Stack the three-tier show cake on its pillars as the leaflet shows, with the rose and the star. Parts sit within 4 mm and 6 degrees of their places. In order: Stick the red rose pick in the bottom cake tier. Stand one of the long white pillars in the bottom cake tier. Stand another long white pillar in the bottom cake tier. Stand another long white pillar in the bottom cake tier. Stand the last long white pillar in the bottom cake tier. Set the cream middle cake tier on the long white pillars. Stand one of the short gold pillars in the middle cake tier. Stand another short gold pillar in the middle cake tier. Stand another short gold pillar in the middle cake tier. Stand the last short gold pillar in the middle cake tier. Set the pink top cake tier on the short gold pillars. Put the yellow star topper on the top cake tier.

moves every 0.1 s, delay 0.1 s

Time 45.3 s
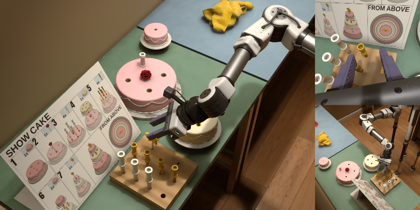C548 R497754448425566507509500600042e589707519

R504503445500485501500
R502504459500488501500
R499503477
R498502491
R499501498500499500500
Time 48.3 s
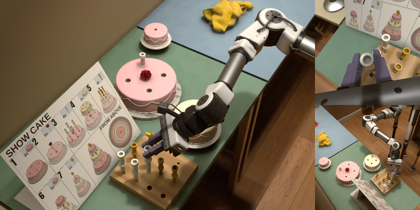C548 R492740434425565492489500599021e587700514

R497476556500505500500
R497487561500504500500
R497494563500504500500
R498501563500504500500
R497504563500505500500
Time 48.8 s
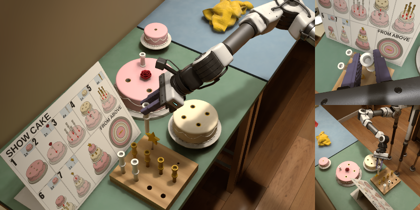C548 R491733466425566498497500600021e601699529

R495505563500505500500
R493506563500505500500e521505516
R490505562500506500500
R486504562500507500500
R482503561500507500500
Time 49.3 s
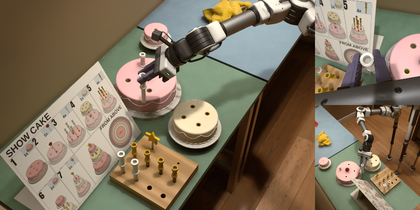C548 R486735499425566505507500600021e610703537

R478502559500508500500
R475503556500509500500
R473506551500508500500
R479513538500506501500
R487518523501504501500
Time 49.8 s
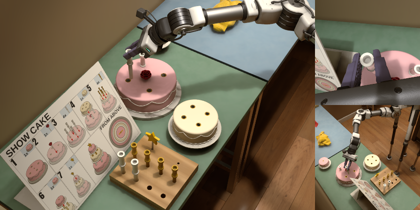C548 R473739527426566515521501598021e605708534

R494515510
R497507503500501500500
hold
hold
hold
R501503500
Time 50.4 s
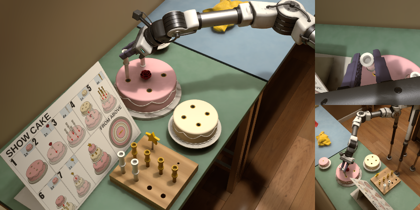C548 R471743529427566517523501597021e604710533

R502508500
R501513500
R500515500
R500517500
R501519500
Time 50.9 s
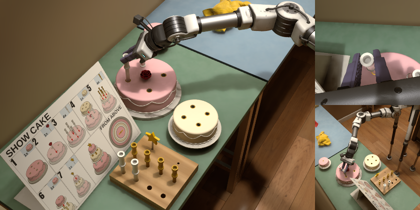C548 R472749529427566517523501597021e604713534

R501524499
R500527499
R500525499
R500521500
R500512500
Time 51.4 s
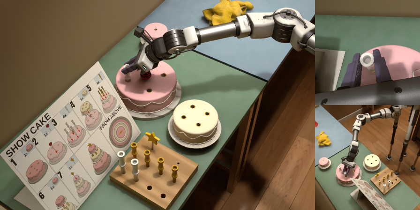C548 R472762529427566517523501597021e604719534

R500506500500500500517
hold
R500501500
R500501500
hold
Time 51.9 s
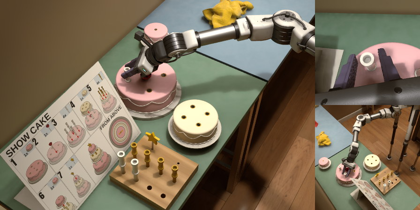C548 R472763529427566517523501597038e604720534

hold
hold
hold
R502489500
R503479499
